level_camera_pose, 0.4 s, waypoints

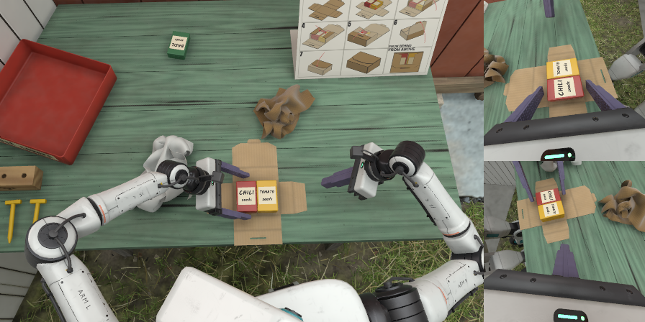R 225 1057 337, -49 87 7, 32 11 94, 0. L 4 1111 317, 65 76 2, 3 0 -100, 109. Base. Camera 1144, 0 94 35, 100 0 0
R556764334451587507532511594000 L501778329565576502503500400109 B500500500

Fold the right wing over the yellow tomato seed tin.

R555766335463592510557514581000 L496770328564576504507500400109
